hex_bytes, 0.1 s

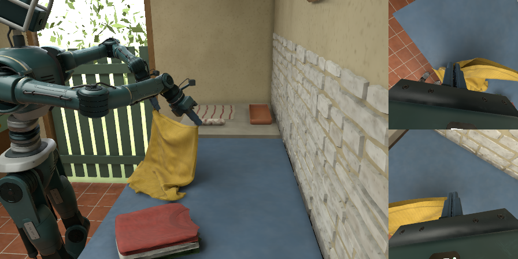R -1 386 1226, 58 79 19, 55 -21 -81, 0. L -188 382 1461, 33 94 11, 60 -12 -79, 4. Base. Camera 1449, -1 32 95, 100 4 0

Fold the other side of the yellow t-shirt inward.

8157D687E7ED81E7FEFEE8367FA867800800800F1D800800800
